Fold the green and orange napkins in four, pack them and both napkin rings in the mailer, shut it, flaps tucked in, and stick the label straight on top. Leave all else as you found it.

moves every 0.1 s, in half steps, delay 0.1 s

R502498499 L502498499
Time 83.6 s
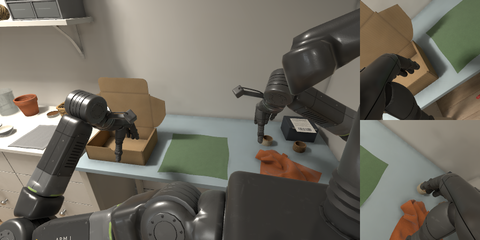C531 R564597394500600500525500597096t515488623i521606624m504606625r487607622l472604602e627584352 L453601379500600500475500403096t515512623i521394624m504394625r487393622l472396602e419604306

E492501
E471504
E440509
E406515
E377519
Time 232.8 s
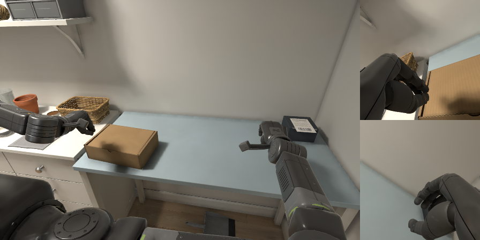C531 R572612400511581558516441579026t515526625i521567625m504567625r488568622l473570609e542580278 L410604409511589544505544410000t515461625i521449626m504449626r488450622l472410609e329564387

Lt501494498i500504498m500502499
hold
hold
Lt500497499i499503499
Lt500497499 B501498500
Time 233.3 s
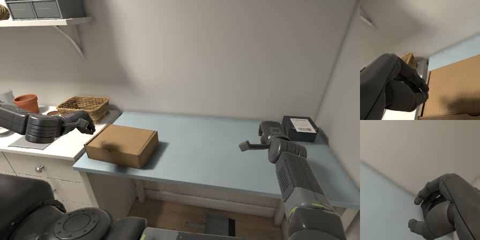C531 R572612400511581558516441579026t515526625i521567625m504567625r488568622l473570609e542580278 L410604409511589544505544410000t515459624i521449625m504450625r488450622l472410609e329564387

B505491501
B510480501
Li500503499 B516468501
B522457502
B526449502
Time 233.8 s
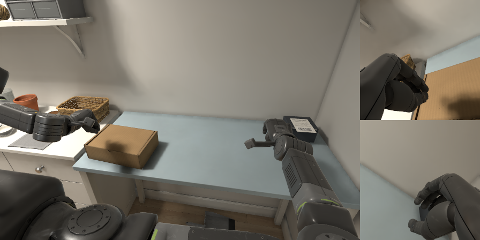C531 R578611402511581558515441579026t515526625i521567625m504567625r488568622l473570609e550580281 L416604411512589544505544410000t515459624i521449626m504450625r488450622l472410609e337564389

B528446502
B529444502
B528445503
B525450503
B522456502
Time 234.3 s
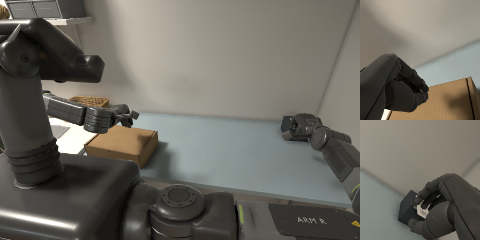C531 R612612414510581558515441580026t515526625i521567625m504567625r488568622l473570609e587580293 L450604422510589544506544410000t515459624i521449626m504450625r488450622l472410609e372564399

B517465501
B512476501
B506489501
hold
hold
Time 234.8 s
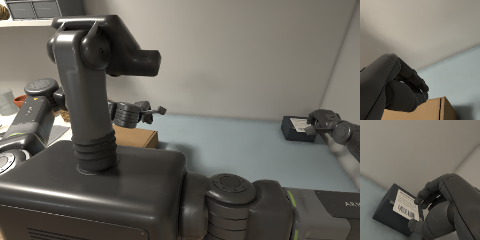C531 R627612419510581558515441580026t515526625i521567625m504567625r488568622l473570609e599580297 L464604426510589544506544410000t515459624i521449626m504450625r488450622l472410609e383564402

hold
R502502499500500500500
hold
hold
R496494499
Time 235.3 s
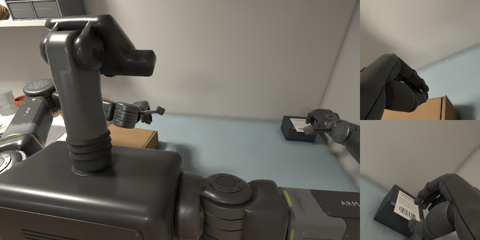C531 R626612419510581558514441580026t515526625i521567625m504567625r488568622l473570609e598580297 L464604426510589544506544410000t515459624i521449626m504450625r488450622l472410609e384564402

hold
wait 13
Re500500500
Re500500500
Re500502500
Re500502500
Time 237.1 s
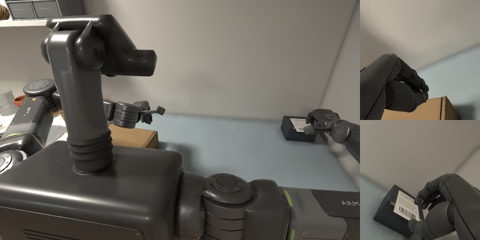C531 R626612419510581558514441580026t515526625i521567625m504567625r488568622l473570609e598580297 L464604426510589544506544410000t515459624i521449626m504450625r488450622l472410609e383564402

Re499500502
Re499500502
Re499500502
R496498499e498500501
Re499500502
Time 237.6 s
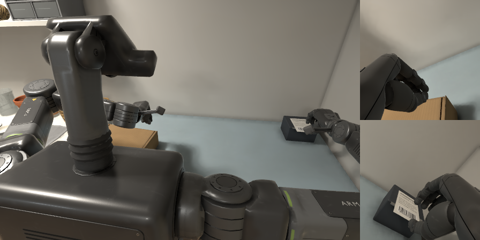C531 R626612419510581558514441580026t515526625i521567625m504567625r488568622l473570609e598580297 L464604426510589545506544410000t515459624i521449626m504450625r488450622l472410609e383564402

Re494588500
R499506498510500497500e487622497
R511528489518502497500e478654488
R538550471534508497500
R563572451549514497500
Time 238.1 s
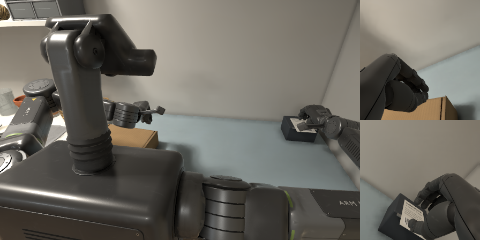C531 R618610427508579561507439579026t515526625i521567625m504567625r488568622l473570609e598589303 L463604426510589544506544410000t515459624i521449626m504450625r488450622l472410609e383564402

R590584437561522495500
R610596432565526496500
R610600440559528496500
R580590467543522498500
R532548510
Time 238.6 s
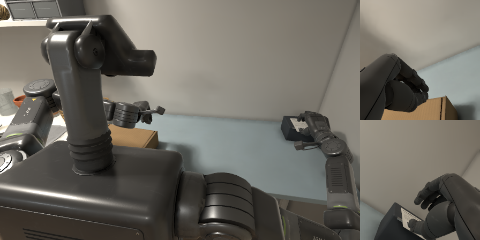C531 R626618427512555583507417555026t515526625i521567625m504568625r488568622l473570609e582629310 L464604426510589544506544410000t515459624i521449626m504450625r488450622l472410609e384564402

R504500528
R499488517
R499494504
hold
hold
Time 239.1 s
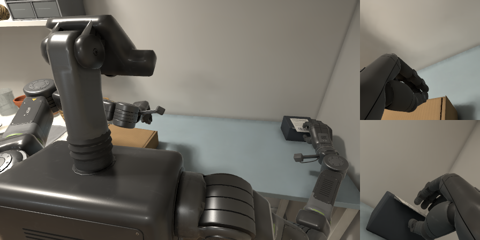C531 R630625430516547587509412547026t515526625i521567625m504568625r488568622l473570609e573637320 L463604426511589545506544410000t515459624i521449626m504450625r488450622l472410609e384564402

hold
hold
hold
R499494498
hold
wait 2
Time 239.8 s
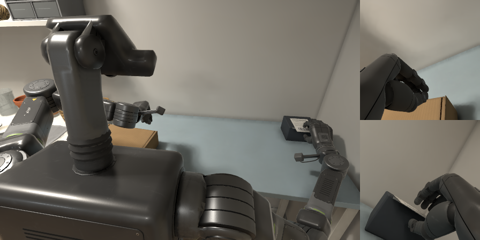C531 R631624430516547587509412547026t515526625i521567625m504568625r488568622l473570609e573637320 L464604426510589544506544410000t515459624i521449626m504450625r488450622l472410609e384564402

Rt500506499i500497500m500496500r500496500l500496500
Ri500495500m500495500r500495500l500495500
Rt500506500m500495500r500495500l500495500
Rt500504500i500495500m500495500r500495500l500495500
Rt500503500i500495500m500495500r500495500l500495500
Rt500504500i500495500m500495500r500495500l500495500
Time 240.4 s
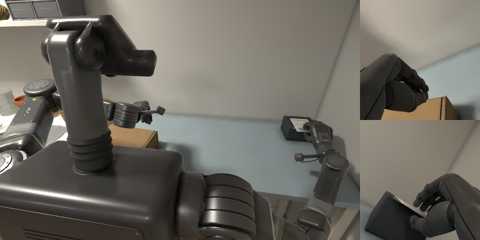C531 R631624430516547587509412547013t515533624i521561625m504561625r488561622l473563609e573637320 L464604426510589544506544410000t515459624i521449626m504450625r488450622l472410609e384564402

Rt500504500i500495500m500495500r500495500l500495500
Rt500504500i500495500m500495500r500495500l500495500
Rt500504500i500495500m500495500r500495500l500495500
Rt500504500i500496500m500500499r500495500l500495500
Rt500505500i500500499m500501499
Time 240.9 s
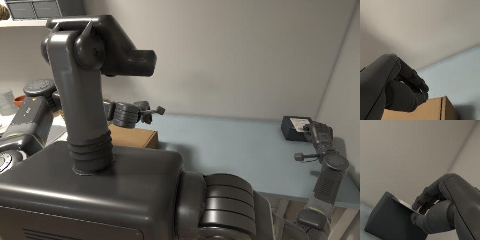C531 R631624430516547587509412547002t515538625i521555626m504555626r488554622l472556609e573637320 L464604426510589545506544410000t515459624i521449626m504450625r488450622l472410609e384564402

R497494497t500503499i500497499m500498499r500499500l500497500 L499498502498502501500
R497486490t500507497i499494498m500496499r500498499l500496500 L498498507496502501500
R495474483t501511496i499491498m500495499r500496498 L495496512494504502500
R494462472t501514494i499490496m501495498 L494494514490506503500
R493450460496496499500t502513495 L494492516491508505500
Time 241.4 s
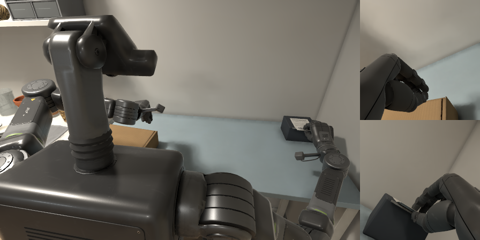C531 R630620427516548587509412547000t515541624i521553626m504553625r487551621l472550609e575636316 L463604429510591540503540408000t515459624i521449626m504450625r488450622l472410609e381564401

R489446461494492500500m501496499e541462445 L495494518491508505500
R479444471492488500500m500495498e542452449 L497496519488506503500
R464446481488484501500 L496496522488506503500
R440444494485474500500t501511496 L495496520490508503500
R419446506485464500500 L495496518490508503500
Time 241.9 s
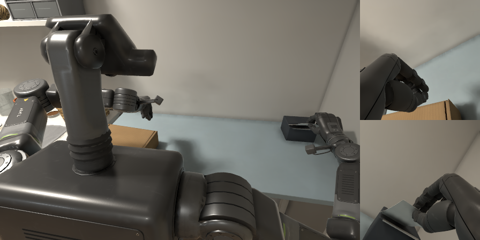C531 R624608420507554584504416554000t515542623i521553625m504553625r487549621l472550609e584626304 L463603433509595531496532405000t515459624i521449626m504450625r488450622l472410609e378563400

R404446514483460499500 L495496520491508505500
R400452522483462499500 L495496520491506505500
R396460529487468499500e521456523 L495496520488506503500
R392470537492478500500 L495494520488508503500
R392480543496490499500 L495494520490508503500
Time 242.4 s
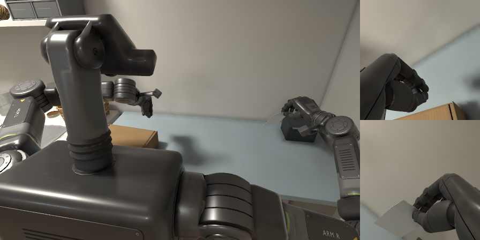C531 R598598426482565573484424563000t515542623i521553625m504553625r487549621l472550609e591613307 L462603438507598521489522403000t515459624i521449626m504450625r488450622l472410609e376563399

R391488547 L495494518490508503500
R391492549 L495496518491506505500
R392494551 L495496520491506505500e504494501
R390494552 L497496519490508503500e506492500
R389494550502502499500 L497494519488508503500
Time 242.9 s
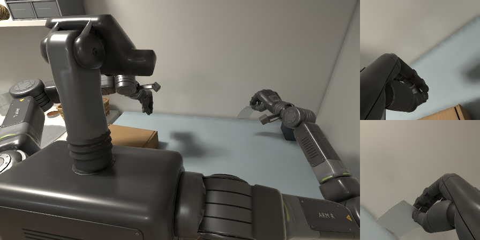C531 R567596441480567572482426564000t515542623i521553625m504553625r487549621l472550609e592609319 L461602444504599510480511403000t515459624i521449626m504450625r488450622l472410609e376562399

R391492547 L495494520488508503500
R390496539502506501500 L495496518490506503500
R386498524504510501500t502510496i500492497m500495497e427578572 L497496518490506503500
R383500506508514500500 L497494518491508505500
R382504487510520499500 L497494519491508505500
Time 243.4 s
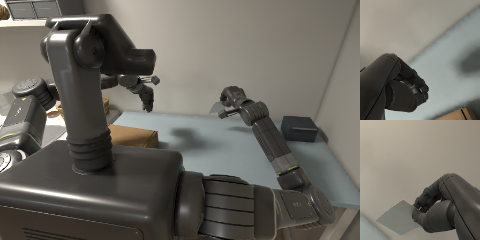C531 R540596449484565574486424563000t515542623i521553625m504552625r487549621l472550609e580621335 L461601449502600501475501403000t515459624i521449626m504450625r488450622l472410609e378562399

R381504477513524501500 L497494519490508503500
R382506473515524500500 L497496518490506503500
R380506473515524500500 L495496518491506505500
R383504475514524498500e366554519 L495496520491506505500
R381504475512524499500e400526520 L497496519489508505500
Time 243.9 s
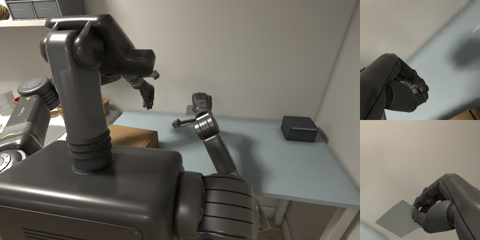C531 R506597443501555584500416555000t515542623i522552625m504552624r487549621l472550609e541647345 L460601455497600491468491406000t515459624i521449626m504450625r488450622l472410609e382562401

R387504476512522499500e432504525 L499496519490508503500
R400502478512520499500e450492531 L500496515492506502500
R424502482510516499500e467488530 L501498510495504504500
R456500490506510500500e484488523 L502496506497502503500
R482500495e495492512
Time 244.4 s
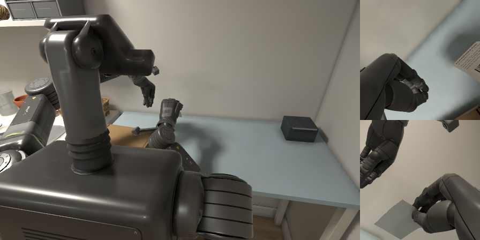C531 R484598439514547587507412547000t515542623i522552625m504552624r487549621l472550609e529646351 L459600458494599484464483408000t515459624i521449626m504450625r488450622l472410609e386562402

Re499496504
L501498498500500500500
hold
R501498498
hold
hold
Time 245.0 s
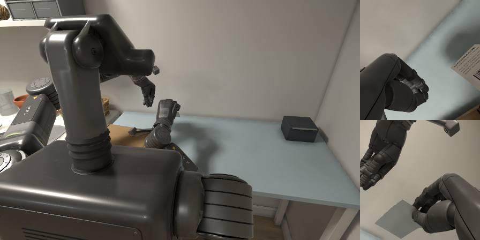C531 R483598439515547587508412547000t515542623i522552625m504552624r487549621l472550609e528645353 L459600459494598484463483409000t515459624i521449626m504450625r488450622l472410609e387562402

R503500497
R505500496 L503496497
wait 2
L501498498
hold
B499502499
Rt501510497m501495497 B495509498
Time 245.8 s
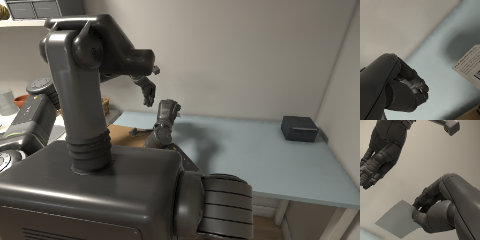C531 R484599438515547587508412547000t515542623i522552625m504552624r487549621l472550609e529645352 L460600458494598484464483409000t515459624i521449626m504450625r488450622l472410609e387562403

R499498498 B489520495
B483532492
B479541490
B474548488
B472553487
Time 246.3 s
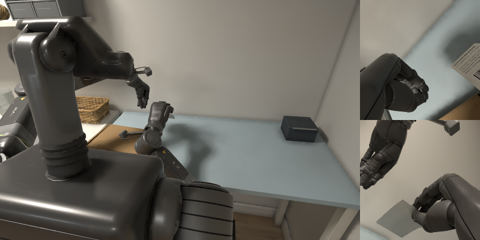C531 R474599434517547587509412546000t515541624i522552625m504552624r487549621l472550609e517645346 L450600454493598484462483409000t515459624i521449626m504450625r488450622l472410609e376562400

B470558485
B469559485
B469558485
B471556486
B473552487
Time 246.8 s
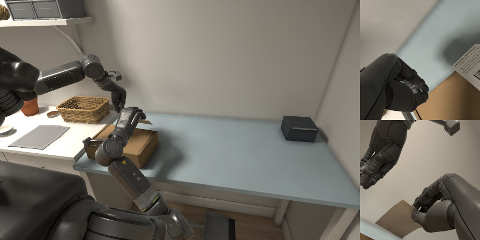C531 R445599422522547585511412546000t515541624i522552625m504552624r487549621l472550609e481645331 L423600443492599484456483412000t515459624i521449626m504450625r488450622l472410609e344562393

B476546488
B480537490
B485528493
B491517496
hold
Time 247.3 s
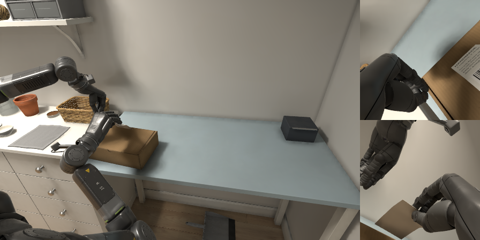C531 R428599416525547585513412545000t515541624i522552625m504552624r487549621l472550609e464645324 L406600438492599485453483413000t515459624i521449626m504450625r488450622l472410609e329562391

hold
hold
hold
hold
hold
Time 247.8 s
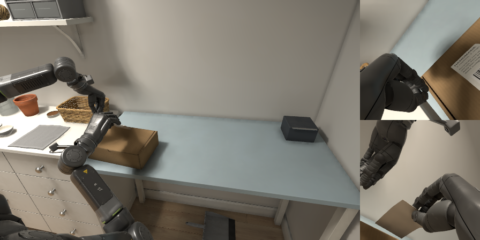C531 R428599415525547584513412545000t515541624i522552625m504552624r487549621l472550609e462645324 L406600438491598485453482414000t515459624i521449626m504450625r488450622l472410609e328562391

hold
hold
hold
hold
Rt502510496m500494497
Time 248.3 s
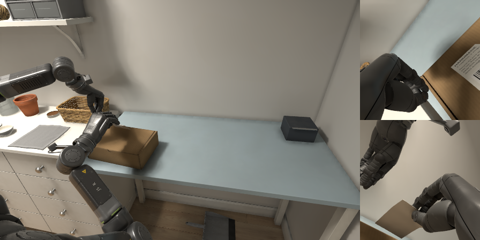C531 R427599415525547584513412545000t515541624i522552625m504552624r487549621l472550609e462645324 L405600438492598485453483413000t515459624i521449626m504450625r488450622l472410609e327562391

R502500499 L506498498
R504502505499500498500 L519502499
R508508514498502496500 L538508502
R511512521498502496500 L557512502
R511518521498500496500 L571516503
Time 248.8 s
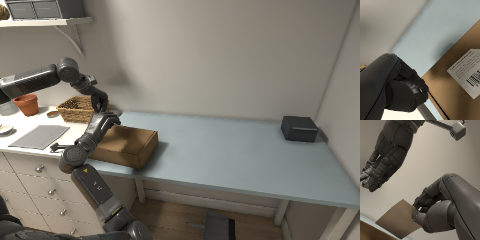C531 R428600418527547584512412546000t516541624i522552625m504551624r487549621l472550609e462645324 L411602438492598485453482414000t515459624i521449626m504450625r488450622l472410609e331562391

R508522514500500496500 L577518503
R505526502 L573520498500502500500
R498528490 L560524495
R495528483 L546526490e542508496
R493528479 L534530484
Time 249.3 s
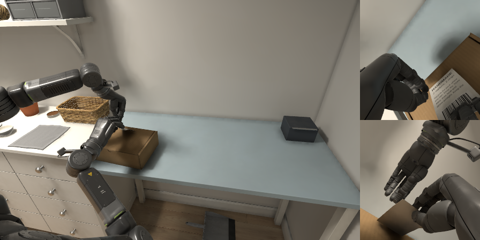C531 R429607419528547584510412546000t516541624i522552625m504551624r487549621l472550609e464646322 L429608439491598484452482414000t515459624i521449626m504450625r488450622l472410609e349565391

R493528479e506510478 L525530483
R492528482 L520530485
R496528484 L513528488
R495530489 L507526491
R497522493 L502522495
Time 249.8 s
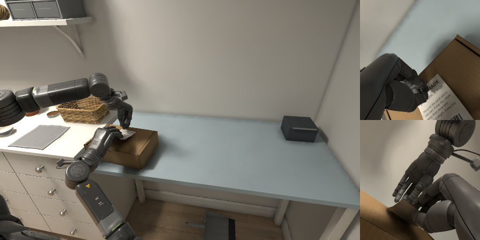C531 R428615415528547584510412546000t516541624i522552625m504551624r487549621l472550609e464650315 L435616435491598484452482414000t515459624i521449626m504450625r488450622l472410609e354568391

R498514494 L498520496
R500506496 L498520496
L498518496
L498516496
L498516496
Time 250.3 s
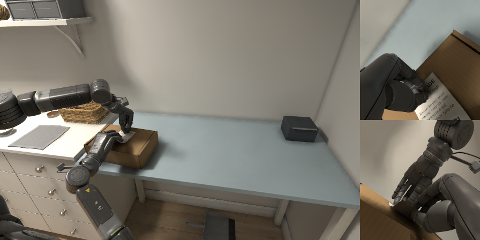C531 R428618414528547584510412546000t516541624i522552625m504552624r487549621l472550609e464651313 L435621435492599485452483414000t515460624i521450625m504450625r488450622l472410609e353571391

L498518496
hold
hold
hold
L497516493499500503500t501496498
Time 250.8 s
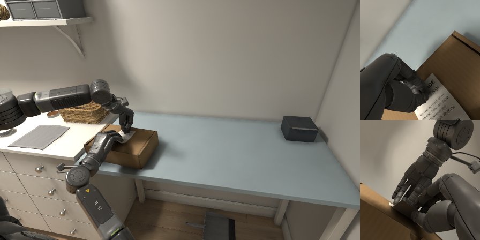C531 R428618414528547584510412546000t516541624i522552625m504552624r487549621l472550609e464651313 L435621435493599485452484414000t514461624i521452625m504451625r488450622l472410609e353572391

Li501499500
R498496501
hold
L497516493
hold
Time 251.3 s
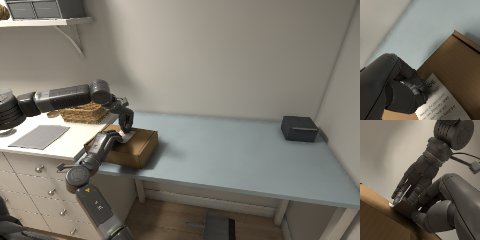C531 R428618414528547584510412546000t515541624i522552625m504552624r487549621l472550609e464651313 L435621435492599486452484414000t514461624i521451624m504451625r488450622l472410609e353572391

Lt500497499
Rt501508498i499494498m501496498
R500496500t501503499i499498499m500499499 L497514493
R501494502t500499500i500501500m500501500r500501500l500501500 L497512493
R501492502t500499500i500502500r500502500l500502500
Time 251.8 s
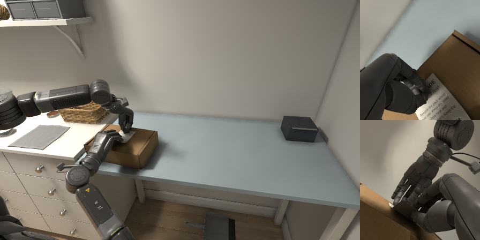C531 R428618414528547584510412546000t515540624i521553625m504552624r487549621l473550609e464651313 L435621435492599486452484414000t514461624i521451624m504451625r488450622l472410609e353572391

R500494500t500498500i501502500m500502500r500503500l500503500
R498494494t500497500i500503500m500503500r500503500l500503500
R496494491t500493500i500507500m500506500r500507500l500505500
R496496484t500492500m500506501r500509501l500511500
R494498481t500493500m500505501r500508501
